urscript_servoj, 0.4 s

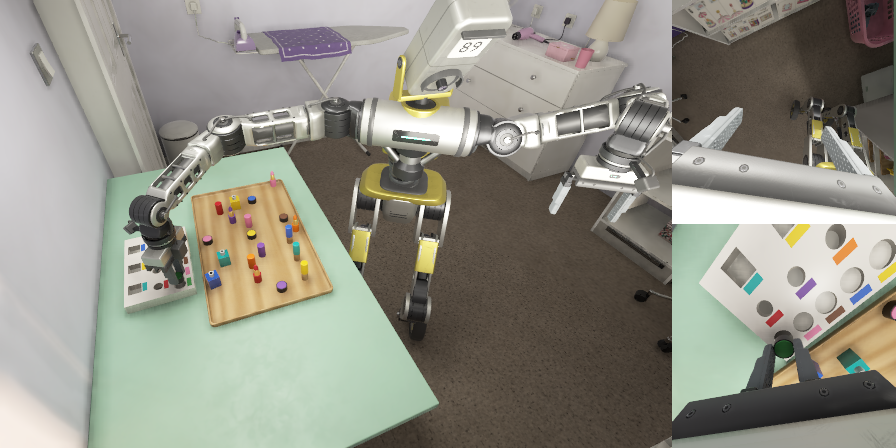R joints 84 65 -93 58 -87 82 -102, 471 -541 68, 0 1 -100, -100 -7 0, 26. L joints 20 110 6 120 120 -102 31, 283 372 297, 0 0 -100, 0 -100 0, 110. Torso joints 339. Base. Camera 974 -52 781, -73 -13 -67, -19 98 3
servoj([1.4708, 1.1423, -1.6245, 1.0117, -1.5242, 1.4289, -1.7776]) # right
rq_move(194) # right
servoj([0.3469, 1.9216, 0.0962, 2.1000, 2.0978, -1.7739, 0.5389]) # left
rq_move(0) # left
set_torso([0.339])
set_base([0.000, 0.000, 0.0000])

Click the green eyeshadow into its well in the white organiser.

servoj([1.4454, 1.1348, -1.6258, 1.0005, -1.5209, 1.4012, -1.7812]) # right
rq_move(255) # right
servoj([0.3456, 1.9220, 0.0967, 2.0998, 2.0978, -1.7736, 0.5387]) # left
set_base([0.000, 0.000, -0.0004])
